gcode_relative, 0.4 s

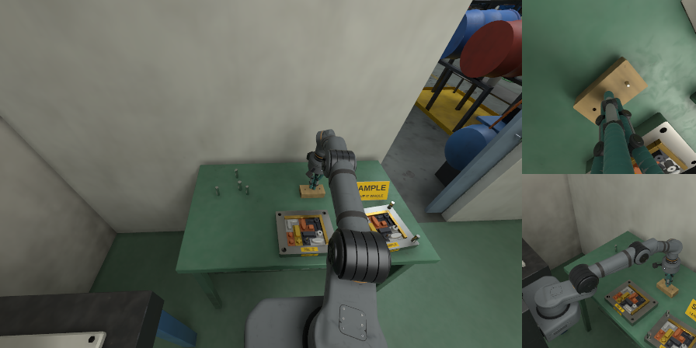R 715 -131 876, 0 1 -100, 0 -100 -1, 4. Base. Camera 21 165 1697, 70 -3 -72, -4 -100 0

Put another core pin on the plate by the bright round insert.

G91 G1 X-5.2 Y0.5 Z31.1 A0.0 B0.0 C0.0 S0.0
